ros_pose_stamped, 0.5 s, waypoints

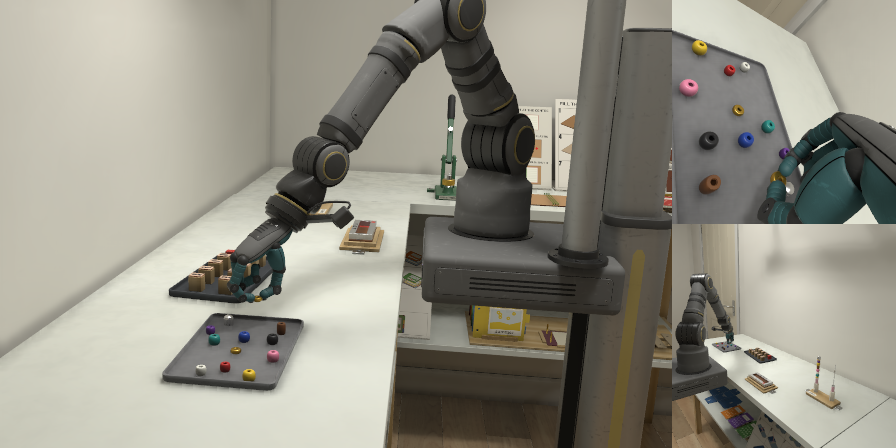R 401 352 842, 0 0 -100, 77 64 0, 2, tips 15 29 90, 15 49 91, 5 37 53. Base. Camera 182 1262 1174, 12 -97 -23, -99 -13 3
pose: {position: {x: 0.4013, y: 0.3520, z: 0.8417}, orientation: {x: 0.422, y: 0.907, z: 0.002, w: 0.002}}
gripper: {position: 0.0020}
thumb: {thumb_x: 0.0152, thumb_y: 0.0285, thumb_z: 0.0901}
index: {index_x: 0.0154, index_y: 0.0488, index_z: 0.0915}
middle: {middle_x: 0.0052, middle_y: 0.0374, middle_z: 0.0533}
base: {forward: 0.0000, left: 0.0000, turn_left: 0.000}

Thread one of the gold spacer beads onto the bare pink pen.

pose: {position: {x: 0.4414, y: 0.2766, z: 0.9517}, orientation: {x: 0.498, y: 0.867, z: 0.002, w: -0.002}}
gripper: {position: 0.0000}
thumb: {thumb_x: 0.0157, thumb_y: 0.0333, thumb_z: 0.0881}
index: {index_x: 0.0163, index_y: 0.0440, index_z: 0.0891}
middle: {middle_x: 0.0052, middle_y: 0.0375, middle_z: 0.0533}
base: {forward: 0.0001, left: 0.0001, turn_left: 0.000}
